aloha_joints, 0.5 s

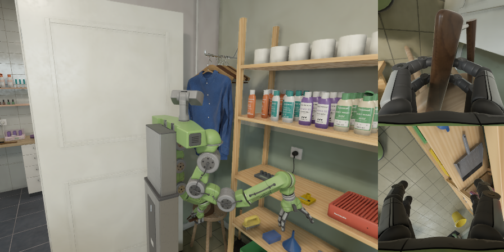R joints 39 -22 80 66 135 134 121, 443 -467 883, 30 -13 -95, 84 -44 32, 126, tips 18 -74 147, 18 74 147, -18 74 147, -18 -74 147. L joints 5 -3 -6 65 131 71 91, 306 327 429, -5 43 -90, -17 89 43, 5, tips 18 13 130, 18 -9 129, -18 -10 129, -18 10 129. Torso joints 608. Camera -483 -1066 1580, 45 87 -20, 89 -46 1
[0.095, -0.050, -0.101, 1.142, 2.284, 1.243, 1.587, 0.04, 0.018, 0.013, 0.130, 0.018, -0.009, 0.129, -0.018, -0.010, 0.129, -0.018, 0.010, 0.129, 0.687, -0.387, 1.401, 1.154, 2.363, 2.339, 2.110, 1.00, 0.018, -0.074, 0.147, 0.018, 0.074, 0.147, -0.018, 0.074, 0.147, -0.018, -0.074, 0.147, 0.608]

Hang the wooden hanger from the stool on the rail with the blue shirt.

[0.098, -0.099, -0.078, 1.215, 2.323, 1.215, 1.473, 0.22, 0.018, 0.024, 0.131, 0.018, -0.024, 0.131, -0.018, -0.024, 0.131, -0.018, 0.024, 0.131, 0.687, -0.387, 1.402, 1.154, 2.362, 2.340, 2.109, 1.00, 0.018, -0.074, 0.147, 0.018, 0.074, 0.147, -0.018, 0.074, 0.147, -0.018, -0.074, 0.147, 0.608]
